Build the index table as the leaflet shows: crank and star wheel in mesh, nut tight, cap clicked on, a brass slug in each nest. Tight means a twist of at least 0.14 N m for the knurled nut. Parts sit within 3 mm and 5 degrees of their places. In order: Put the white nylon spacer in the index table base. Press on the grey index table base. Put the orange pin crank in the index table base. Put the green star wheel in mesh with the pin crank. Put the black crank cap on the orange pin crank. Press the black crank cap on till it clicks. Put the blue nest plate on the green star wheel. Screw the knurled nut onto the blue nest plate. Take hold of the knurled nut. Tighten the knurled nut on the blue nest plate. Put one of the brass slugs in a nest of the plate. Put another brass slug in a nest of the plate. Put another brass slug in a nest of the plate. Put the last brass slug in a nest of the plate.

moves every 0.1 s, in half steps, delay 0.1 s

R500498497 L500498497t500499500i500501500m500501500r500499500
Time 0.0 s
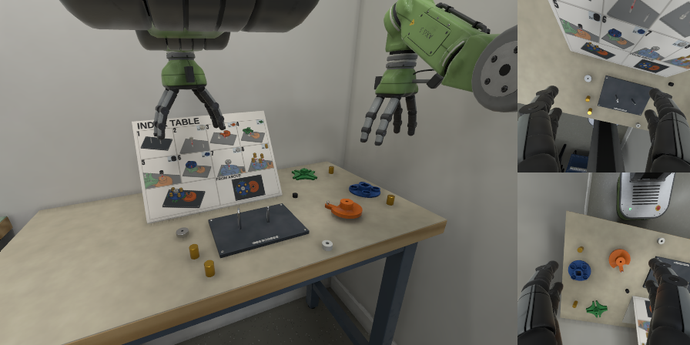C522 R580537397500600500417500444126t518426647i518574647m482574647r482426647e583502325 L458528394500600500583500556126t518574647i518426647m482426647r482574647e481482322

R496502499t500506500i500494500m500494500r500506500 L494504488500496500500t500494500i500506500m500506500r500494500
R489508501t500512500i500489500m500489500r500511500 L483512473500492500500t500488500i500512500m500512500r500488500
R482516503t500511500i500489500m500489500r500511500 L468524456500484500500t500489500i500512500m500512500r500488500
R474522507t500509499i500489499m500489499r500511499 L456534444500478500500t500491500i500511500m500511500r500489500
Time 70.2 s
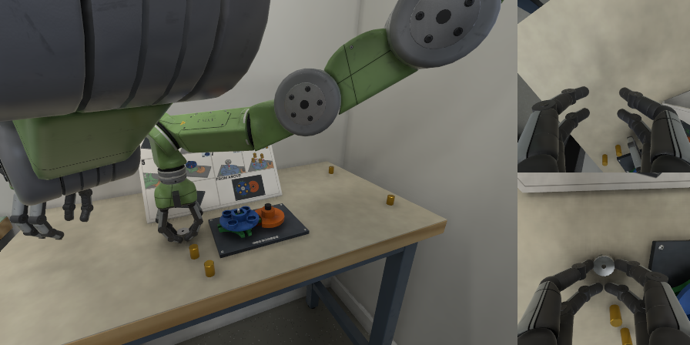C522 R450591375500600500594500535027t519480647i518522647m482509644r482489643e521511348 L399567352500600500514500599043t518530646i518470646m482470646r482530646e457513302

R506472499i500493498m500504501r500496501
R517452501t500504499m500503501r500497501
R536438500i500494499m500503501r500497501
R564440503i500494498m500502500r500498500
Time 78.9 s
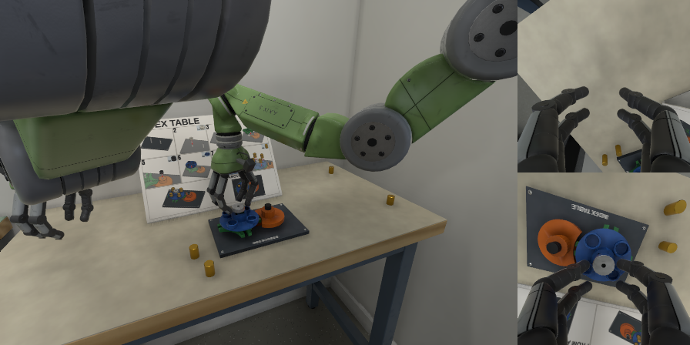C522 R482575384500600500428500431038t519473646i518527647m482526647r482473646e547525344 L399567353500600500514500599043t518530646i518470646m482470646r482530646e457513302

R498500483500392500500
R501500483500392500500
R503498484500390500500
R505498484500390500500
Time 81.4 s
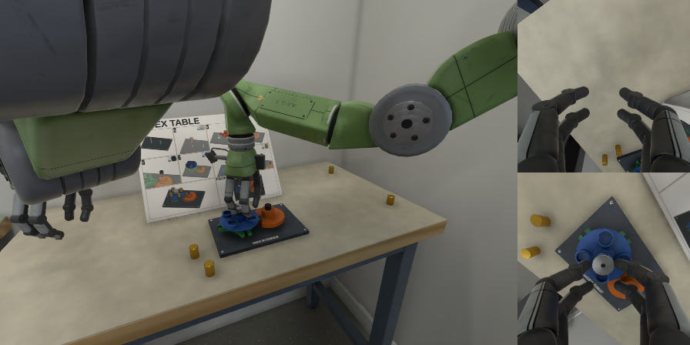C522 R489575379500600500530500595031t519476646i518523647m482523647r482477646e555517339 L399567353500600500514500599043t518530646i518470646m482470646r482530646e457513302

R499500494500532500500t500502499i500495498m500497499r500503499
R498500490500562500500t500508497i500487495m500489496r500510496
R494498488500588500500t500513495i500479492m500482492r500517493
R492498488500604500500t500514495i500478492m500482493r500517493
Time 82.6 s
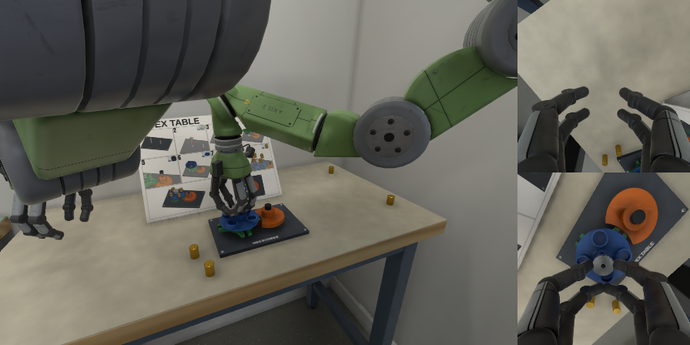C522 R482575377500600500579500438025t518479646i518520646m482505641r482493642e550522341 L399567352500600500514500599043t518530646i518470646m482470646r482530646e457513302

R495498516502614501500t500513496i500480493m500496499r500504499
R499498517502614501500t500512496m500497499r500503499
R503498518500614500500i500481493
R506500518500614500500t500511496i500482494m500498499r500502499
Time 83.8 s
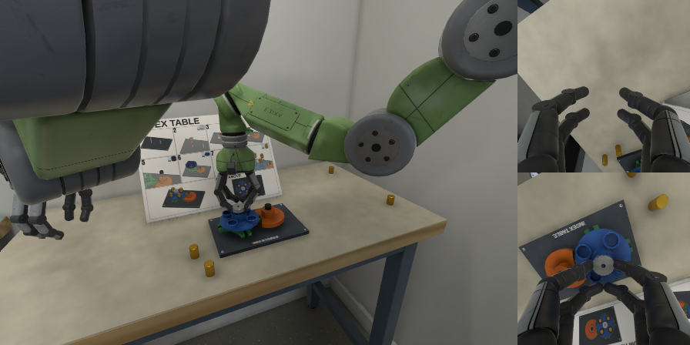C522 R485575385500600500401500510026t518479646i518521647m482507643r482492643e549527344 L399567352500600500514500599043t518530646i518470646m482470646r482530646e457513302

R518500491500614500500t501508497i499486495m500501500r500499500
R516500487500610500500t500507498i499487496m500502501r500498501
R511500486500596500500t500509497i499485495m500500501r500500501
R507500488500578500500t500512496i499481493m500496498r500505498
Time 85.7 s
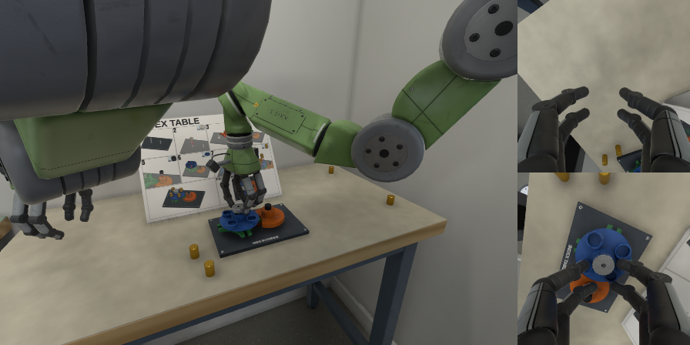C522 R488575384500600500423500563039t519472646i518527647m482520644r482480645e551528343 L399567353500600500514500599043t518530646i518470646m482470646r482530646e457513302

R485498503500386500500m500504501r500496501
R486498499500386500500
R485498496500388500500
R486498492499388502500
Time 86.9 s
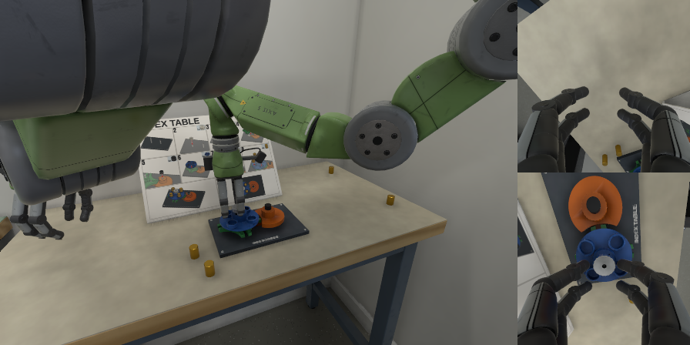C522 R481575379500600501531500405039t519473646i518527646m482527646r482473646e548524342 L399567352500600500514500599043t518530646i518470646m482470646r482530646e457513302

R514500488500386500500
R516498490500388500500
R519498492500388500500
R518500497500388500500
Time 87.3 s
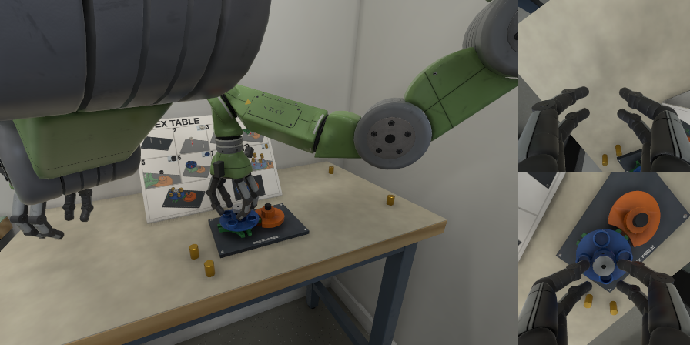C522 R483575377500600500592500462039t519473646i518527646m482527646r482473646e551522340 L399567352500600500514500599043t518530646i518470646m482470646r482530646e457513302

R519500502500386500500
R519498505500386500500
R518498507500386500500
R515500510500390500500
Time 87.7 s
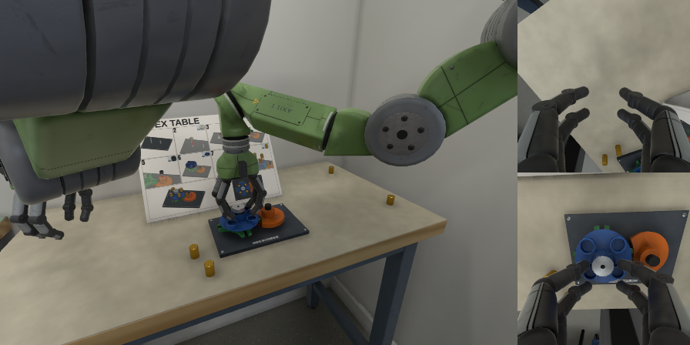C522 R487575377500600500590500544039t519473646i518527646m482527646r482473646e554521339 L399567352500600500514500599043t518530646i518470646m482470646r482530646e457513302

R512500510500404500500
R508498509500422500500
R503498505500456500500
R503500500500486500500
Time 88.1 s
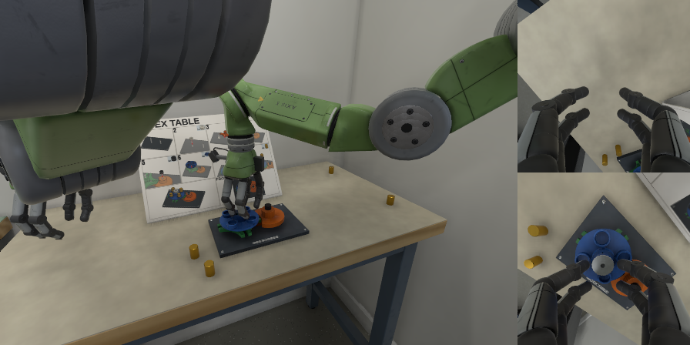C522 R489575379500600500538500593039t519473646i518527646m482527646r482473646e555519339 L399567353500600500514500599043t518530646i518470646m482470646r482530646e457513302

hold
R503498500
Rt500502500i500498500m500498500r500502500
Rt500504500i500496500m500496500r500505500
Rt500504500
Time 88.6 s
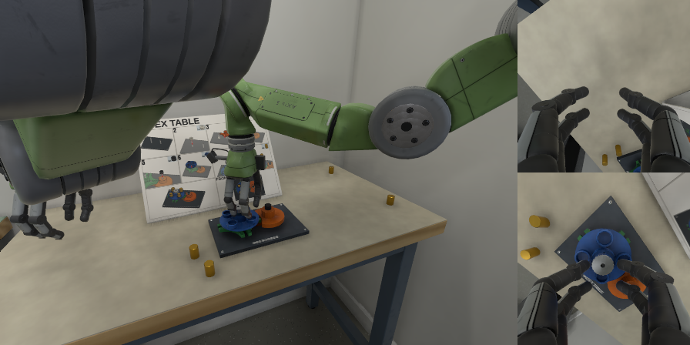C522 R490575379500600500532500595037t519474646i518527646m482526646r482474646e555518339 L399567352500600500514500599043t518530646i518470646m482470646r482530646e457513302

R501498498500502500500t500504500i500496500m500496500r500504500
R501498498500508500500t500504500i500496500m500496500r500504500
R499498494500532500500t500499500i500496500m500496500
R498498490500562500500t500503499i500497499m500497499r500504499
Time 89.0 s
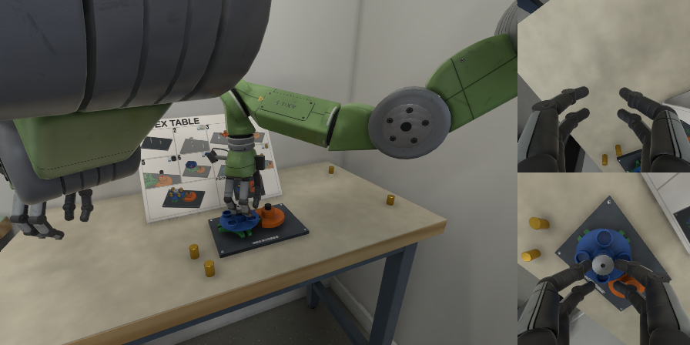C522 R489575379500600500537500593029t519477647i518522646m482521646r482479646e555518339 L399567352500600500514500599043t518530646i518470646m482470646r482530646e457513302

R493498489500588500500t500509497i500489496m500490496r500511496
R492500488500604500500t500515495i500481493m500483493r500518493
R488500490500612500500t500515495i500480493m500483494r500517493
R487498494500614500500t500516495i500479493m500488496
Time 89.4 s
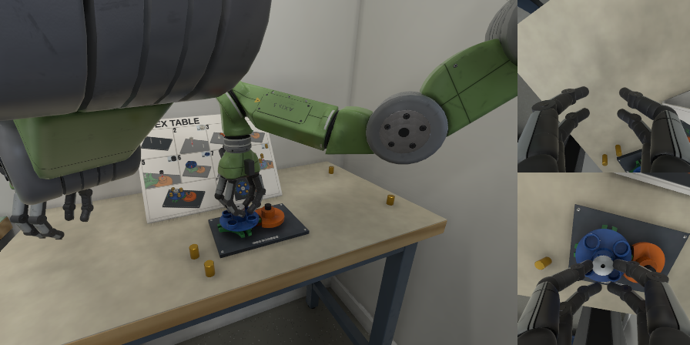C522 R487575377500600500588500548026t519478646i518520646m482509642r482492642e555520339 L399567353500600500514500599043t518530646i518470646m482470646r482530646e457513302

R487498497500614500500
R484500500500614500500r500506498
R486500504500614500500t500514495i500481493m500495499r500505499
R488500508500614500500t500512496i500483494m500498500r500502500
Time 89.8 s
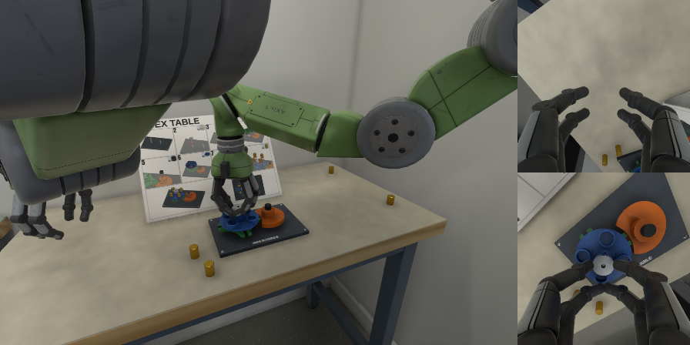C522 R484575376500600500594500465025t518479646i518521646m482506641r482494641e552522340 L399567352500600500514500599043t518530646i518470646m482470646r482530646e457513302

R490500512500614500500t500510497i500486496m500501501r500500501
R492500514500614500500t500508498i500489497m500503501r500497501
R496500515500614500500t500506499i500492498m500506502r500495502
R499500517500614500500t500504499i500494498m500507502r500493502
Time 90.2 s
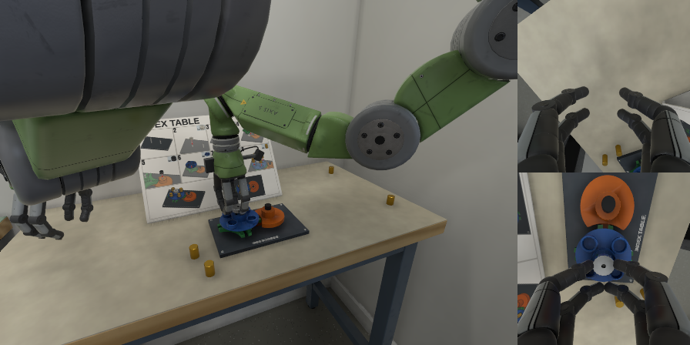C522 R481575379500600500535500406026t518479647i518521647m482508643r482492643e548523342 L399567352500600500514500599043t518530646i518470646m482470646r482530646e457513302

R503500518502614501500t500503499i500495498m500507502r500493502
R507500516502614501500t500502499i500496499m500506502r500494502
R510500513500612500500t500503499i500493498m500502500r500498500
R513500513500612500500t500507498i500488496m500495498r500505498
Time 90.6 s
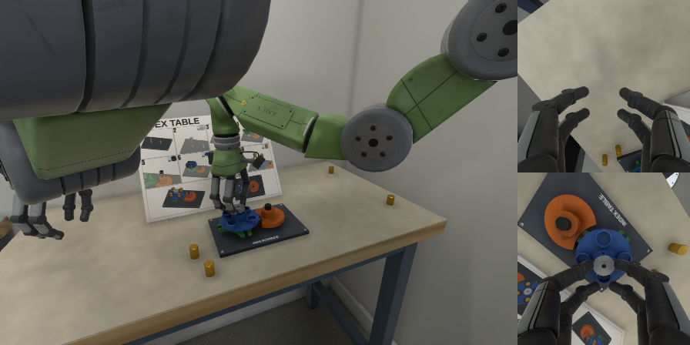C522 R481575383500600500451500413028t518479647i518522646m482516645r482485645e547525344 L399567352500600500514500599043t518530646i518470646m482470646r482530646e457513302

R514500511500614500500t500512496i499481494m500488495r500512495
R517500508500614500500t500515495i499477492m500485494r500515494
R519498505500614500500i499478492
R520498501500612500500t501513496i499481494m500495499r500505499
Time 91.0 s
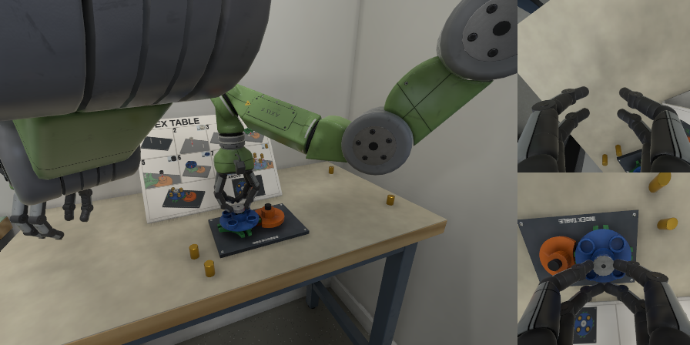C522 R484575385500600500402500480025t518480647i518521646m482507642r482494641e548526344 L399567352500600500514500599043t518530646i518470646m482470646r482530646e457513302

R520500498500614500500t501510497i499485496m500500501r500500501
R519500495500614500500t500507498i499489497m500503502r500497502
R518500491500614500500t500506498i499491498m500505502r500495502
R514500488500612500500t500505499i499493498m500506502r500494502
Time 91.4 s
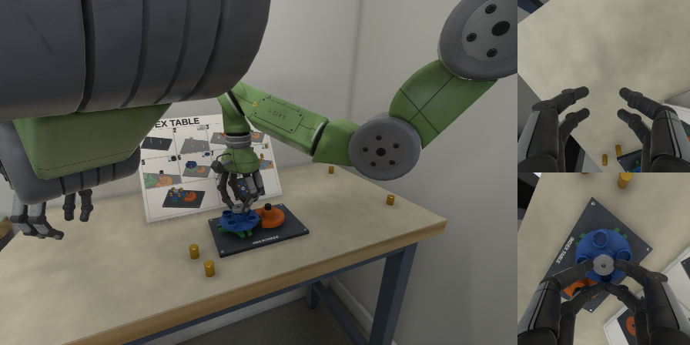C522 R488575384500600500421500561026t519479647i518521647m482508643r482493643e551528343 L399567352500600500514500599043t518530646i518470646m482470646r482530646e457513302

R512500489500598500500t500504499i499494499m500506502r500494502
R509500489501576498500t500504499i499495499m500505502r500495502
R505500494501544498500t500504499i499496499m500504501r500496501
Ri499496499m500503501r500497501
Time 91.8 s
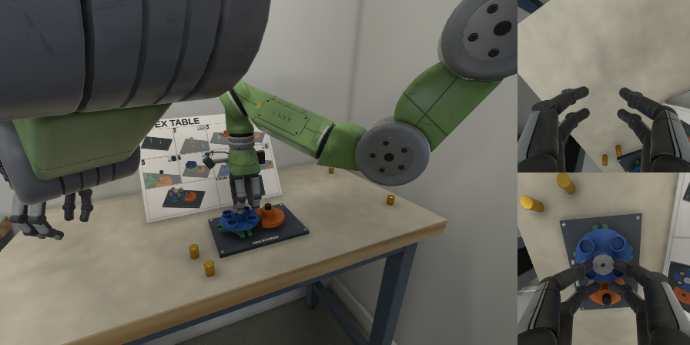C522 R489575382500600500474500597027t519478647i518521647m482515646r482486646e553530341 L399567352500600500514500599043t518530646i518470646m482470646r482530646e457513302

Rt500503499i499497499m500503500
R503500500i499497499r500498500
Ri499497499m500501500r500499500
Rt500501500i500499500m500499500r500501500
Rt500499500i500501500m500499500r500501500
Rm500501500r500499500
R503500500500494500500t500498500i500502500m500502500r500498500
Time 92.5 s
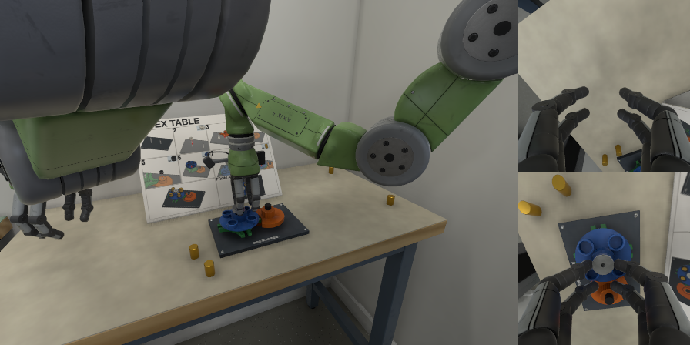C522 R490575382500600500477500597029t519477647i518522647m482517646r482484646e553530341 L399567352500600500514500599043t518530646i518470646m482470646r482530646e457513302

R500498503500468500500t500498500i500503500m500503500r500496500
R498498509499438502500t500495500i500506500m500507500r500492500
R494498511499412502500t500497500i500504500m500507501r500491501
R491498511500394500500i500502500m500506501
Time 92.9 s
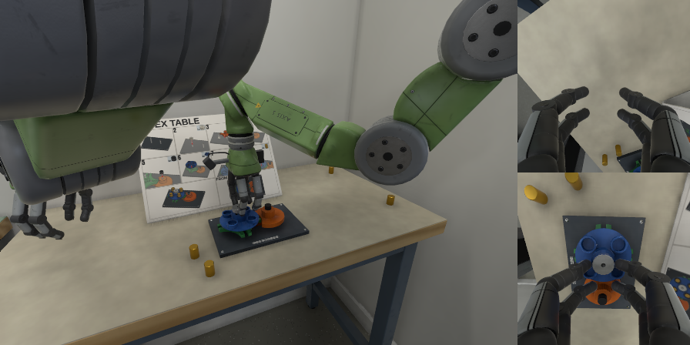C522 R489575383500600500454500589035t519474647i518525647m482520646r482481646e552529342 L399567353500600500514500599043t518530646i518470646m482470646r482530646e457513302

R488498511500386500500t500500499
R487500507500386500500m500502500r500498500
R485500503502388501500
R484498500502388501500
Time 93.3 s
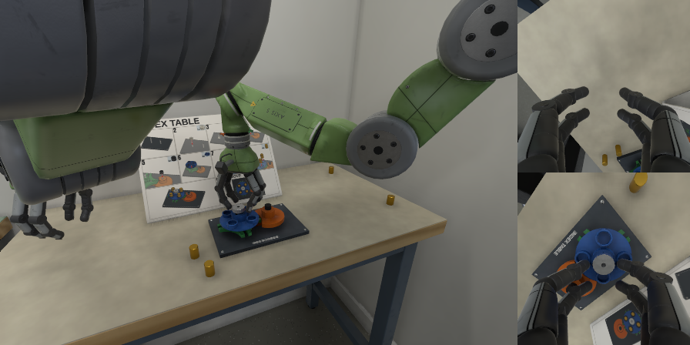C522 R486576385501600500404501526039t519473647i518527647m482526647r482474647e550528344 L399567353500600500514500599043t518530646i518470646m482470646r482530646e457513302

R487498494500386500500
R486498492500386500500
R489498488500388500500
R490498487500386500500
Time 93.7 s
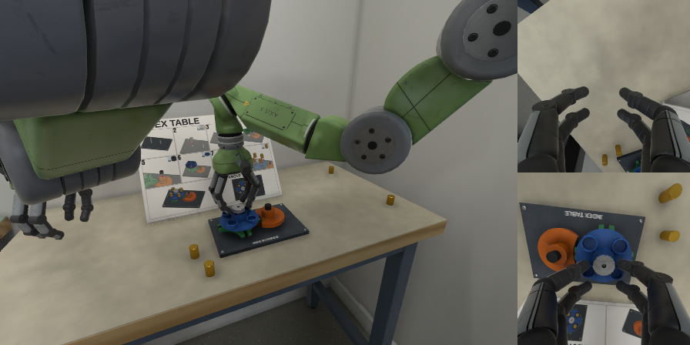C522 R483575384500600500417500444039t519473647i518527647m482527647r482473647e547526344 L399567352500600500514500599043t518530646i518470646m482470646r482530646e457513302

R494500485500386500500
R498500483499386502500
R501498483499388502500
R505498481500388500500
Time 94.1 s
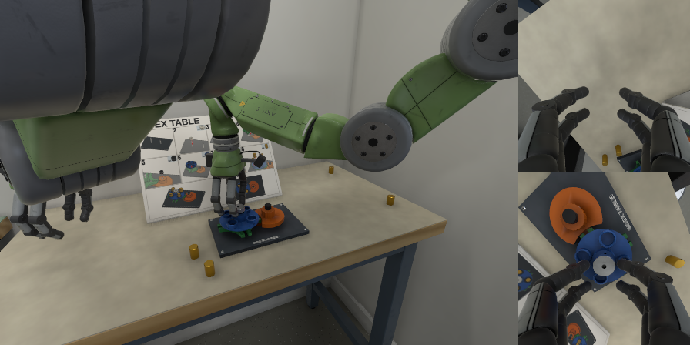C522 R481575381500600500488500401039t519473647i518527647m482527647r482473647e547524343 L399567352500600500514500599043t518530646i518470646m482470646r482530646e457513302

R508498483500388500500
R513500484500386500500
R516500487500386500500
R516498490500386500500
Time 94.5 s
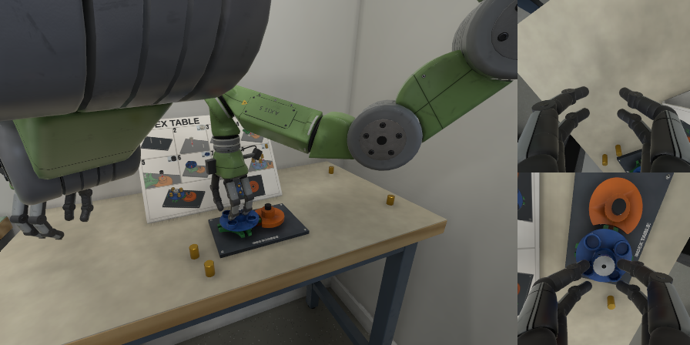C522 R482575378501600500567500426039t519473647i518527647m482527647r482473647e549523341 L399567352500600500514500599043t518530646i518470646m482470646r482530646e457513302

R516498493500388500500
R518500497500386500500
R520500501499386502500
R520498504499388502500
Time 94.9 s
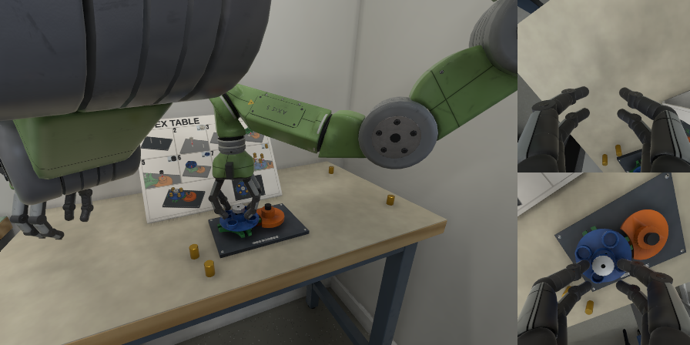C522 R485575376501600500600499503039t519473647i518527647m482527647r482473647e552522340 L399567352500600500514500599043t518530646i518470646m482470646r482530646e457513302

R518500507500388500500
R515500510500388500500
R511498512500402500500
R508498509500424500500
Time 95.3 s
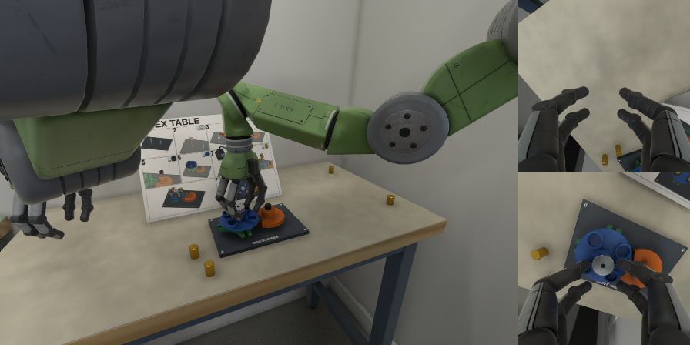C522 R489575378500600500564500577039t519473647i518527647m482527647r482473647e555520339 L399567352500600500514500599043t518530646i518470646m482470646r482530646e457513302

R505498504500456500500
hold
R503500500
hold
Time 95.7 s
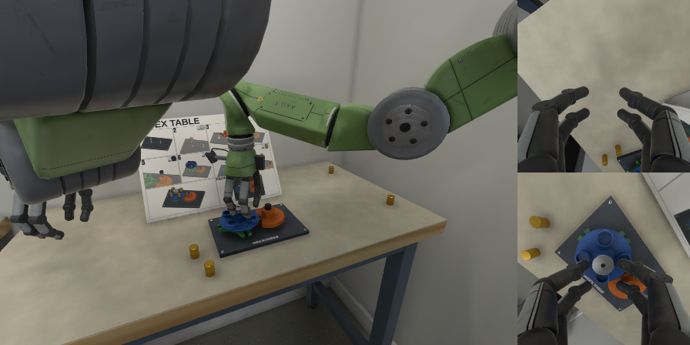C522 R489575379500600500532500595039t519473647i518527647m482527647r482473647e555519339 L399567353500600500514500599043t518530646i518470646m482470646r482530646e457513302

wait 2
Rt500505500i500494500m500495500r500505500
hold
Rt500505500i500494500m500495500r500505500
R503498497502506501500t500502500i500495500m500496500r500505500
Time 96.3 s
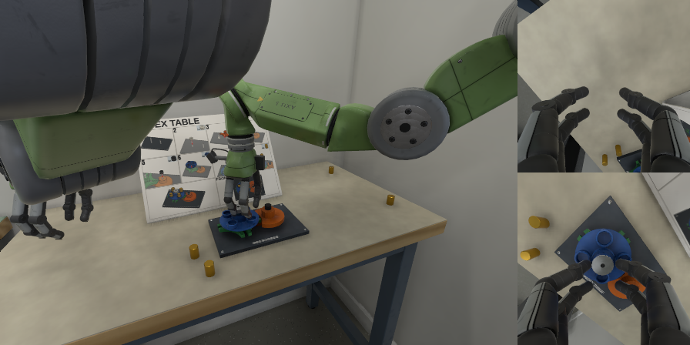C522 R489575379500600500533500594032t519476647i518524647m482524647r482476647e555519339 L399567353500600500514500599043t518530646i518470646m482470646r482530646e457513302

R499498494502532501500t500504499i500494498m500495498r500506498
R498500490500562500500t500510496i500486494m500487495r500513495
R493500489500588500500t500515494i500478491m500481492r500519492
R489498488500606500500
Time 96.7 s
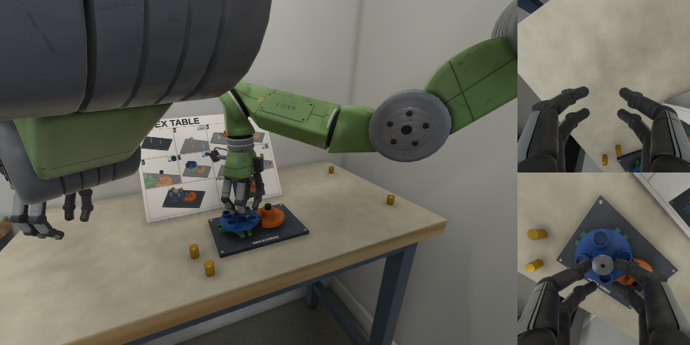C522 R489575378500600500554500584027t519478646i518521647m482517645r482484645e555520339 L399567352500600500514500599043t518530646i518470646m482470646r482530646e457513302

R488498490500614500500t500516495i500478492m500490496r500510496
R485498493500614500500m500494499
R484498497500614500500
R486498502502614501500
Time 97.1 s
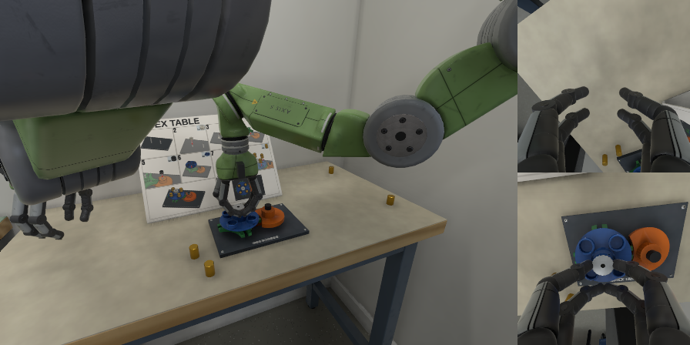C522 R486576376501600500599499517026t519479646i518520646m482506641r482494641e553522339 L399567352500600500514500599043t518530646i518470646m482470646r482530646e457513302

R488498506502614501500t500513495i500479492m500496498r500504498
R488498508500614500500t500512496i500482494m500499499r500502500
R490498512500614500500t500510497i500485495m500501501r500500501
R493498515500614500500i500486495m500502501r500499501
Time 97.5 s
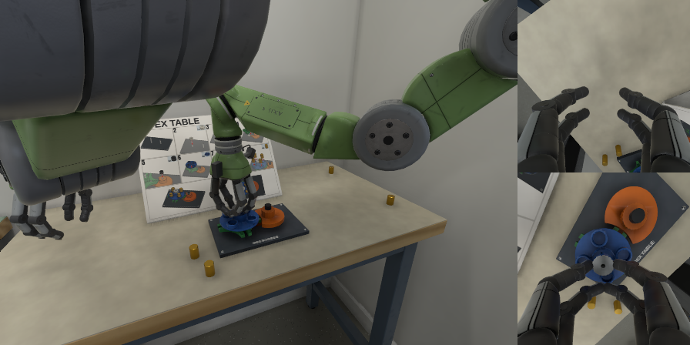C522 R482576377500600500577500437026t518479646i518520646m482506642r482493642e550523341 L399567352500600500514500599043t518530646i518470646m482470646r482530646e457513302

R497498516500614500500t500509498m500502501r500498501
R499500517502614501500t500508498i500488496m500503501r500497501
R503500518502614501500t500507498i500489497m500504501r500496501
R507498516500612500500t500505498i500491497m500505501r500495501
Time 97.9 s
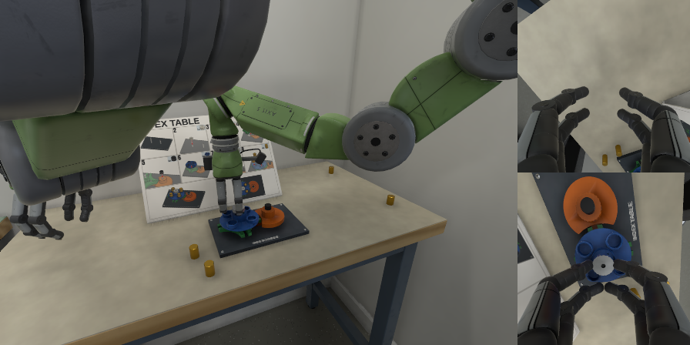C522 R481576380500600500502500400027t518479647i518521647m482508643r482491643e547524343 L399567352500600500514500599043t518530646i518470646m482470646r482530646e457513302

R512500514500614500500t500504499i500493498m500506502r500495502
R514500514500614500500t501505498i499491497m500503501r500497501
R517500511500612500500t501508497i499486495m500497499r500503499
R518500507500612500500t500511496i499480493m500490496r500509496
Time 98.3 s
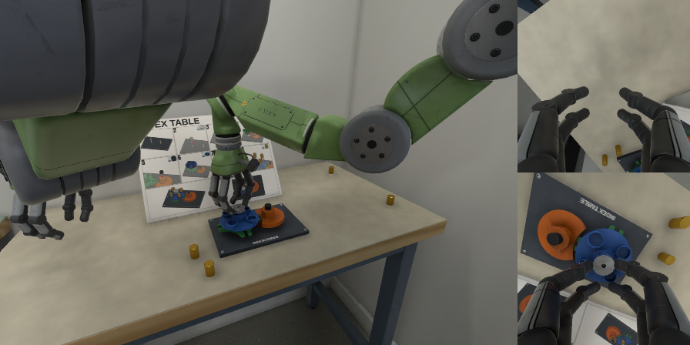C522 R482576384500600500426500433028t518479647i518522647m482514645r482486645e547526344 L399567352500600500514500599043t518530646i518470646m482470646r482530646e457513302

R520498504500614500500t500513495i499478492m500489495r500511495
R521498499500614500500t500514495i499477492m500490496r500510496
R519498495500614500500t500513495i499479492m500496498r500505498
R519498492500614500500t500511496i499481493m500498499r500502499
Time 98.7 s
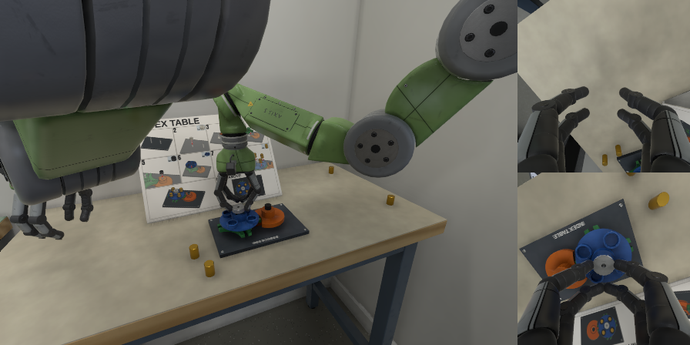C522 R486576385500600500401500513026t518479646i518521647m482506641r482494641e549528344 L399567353500600500514500599043t518530646i518470646m482470646r482530646e457513302

R516498490500614500500t500510496i499483494m500500501r500500501
R514498488500610500500t500509497i499484495m500501501r500499501
R511498486500596500500t500509497i499485495m500501501r500499501
R507500488500578500500i499486495
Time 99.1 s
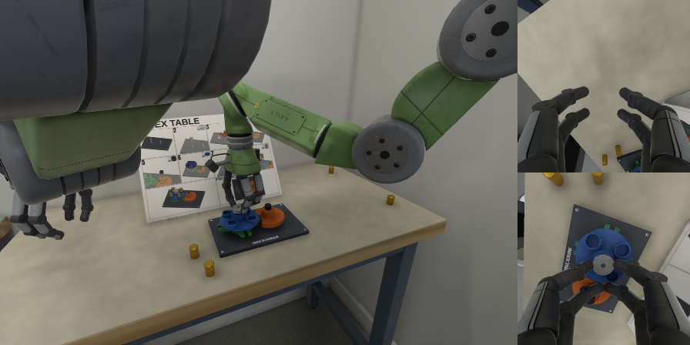C522 R489576383500600500444500583026t518479646i518521647m482507642r482493642e552529342 L399567352500600500514500599043t518530646i518470646m482470646r482530646e457513302

R505500494500544500500t500508497i499486495m500501500r500499500
Ri499487495
R503498500500502500500i499487496m500501500r500499500
Rt500511497i499484495m500498499r500501499
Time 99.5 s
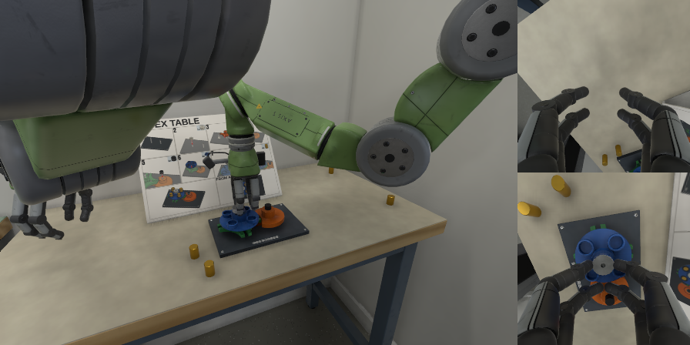C522 R490576382500600500477500597027t518478646i518521646m482508643r482492643e553530341 L399567352500600500514500599043t518530646i518470646m482470646r482530646e457513302

Rt500509497i499487496r500503499
Rt500503499i500496499m500499500r500501500
R503498500500498500500t500499500i500501500m500501501r500499501
Rt500499500i500501500m500502501r500497501
R503500500500494500500t500498500i500502500m500503500r500497500
R500500503500468500500t500498500i500502500m500504500r500496500
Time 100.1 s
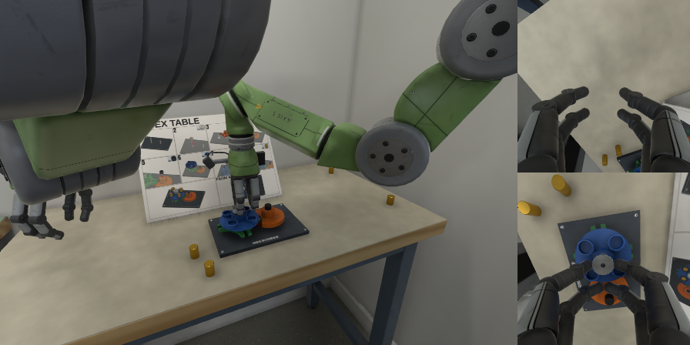C522 R490576382500600500477500597030t518477647i518522647m482508643r482492643e553530341 L399567352500600500514500599043t518530646i518470646m482470646r482530646e457513302

R498498509500436500500t500495500i500505500m500509501r500492501
R494498511500410500500t500497500m500513503r500487503
R491500511500392500500t500499500i500502500m500513503r500487503
R488498511499384502500r500490502
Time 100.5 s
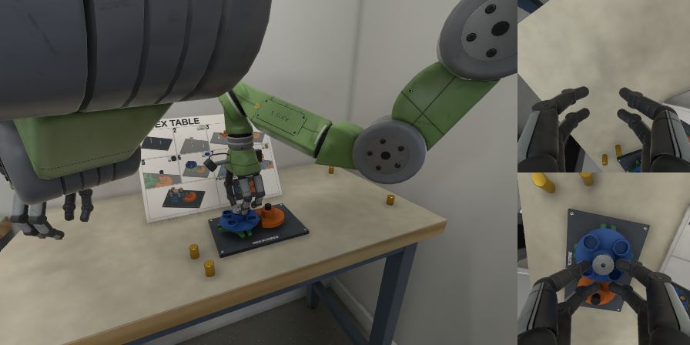C522 R489576383501600500438500579038t518473647i518526647m482516644r482484644e552529342 L399567353500600500514500599043t518530646i518470646m482470646r482530646e457513302

R487498507499382502500m500506501r500494501
R485498503502382501500
R484498497500384500500r500498501
R485498493500384500500
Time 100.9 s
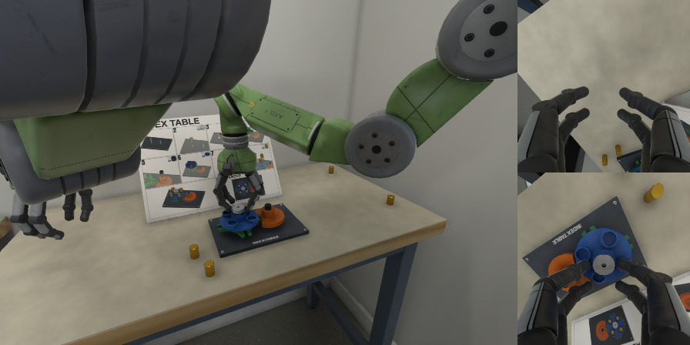C522 R485576385500600500400500502038t518473647i518527647m482526646r482474646e549527344 L399567353500600500514500599043t518530646i518470646m482470646r482530646e457513302

R486498492500384500500
R489500488500384500500
R490498487500384500500
R495498483499384502500
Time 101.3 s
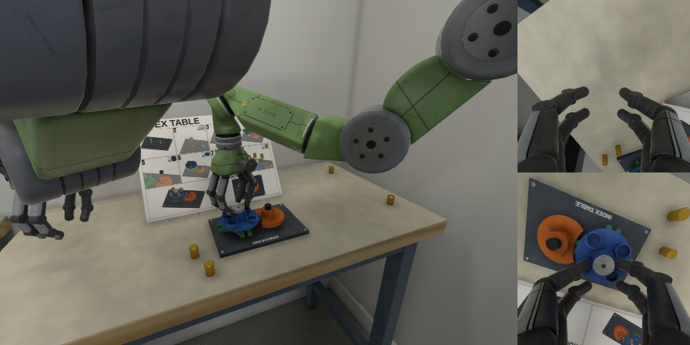C522 R482576384501600500434500425037t518473647i518527647m482526646r482473647e547525344 L399567352500600500514500599043t518530646i518470646m482470646r482530646e457513302

R499500482499384502500
R502500481500382500500
R507498482502384501500
R511498483502384501500
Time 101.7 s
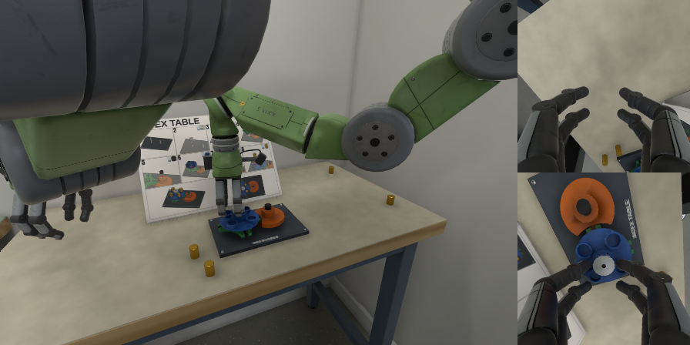C522 R481576380501600500517500401037t518473647i518527647m482526646r482473647e547524343 L399567352500600500514500599043t518530646i518470646m482470646r482530646e457513302

R513500484500384500500
R514500488500384500500
R518498491500384500500
R519498495500384500500
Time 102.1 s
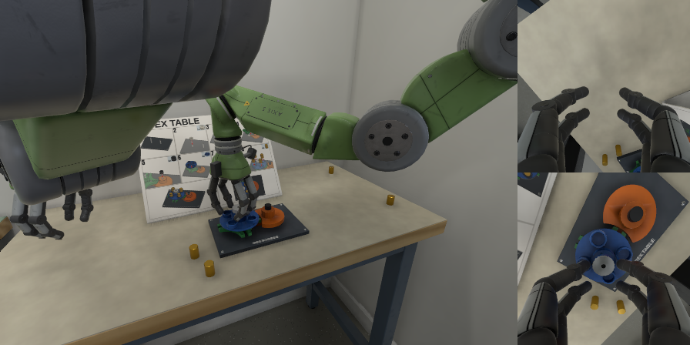C522 R483576377500600500587500450037t518473647i518527647m482526646r482473647e551523340 L399567352500600500514500599043t518530646i518470646m482470646r482530646e457513302

R520498498500384500500e514484496 Le499502502
R520500504500384500500
R518500507500384500500
R517500508500384500500
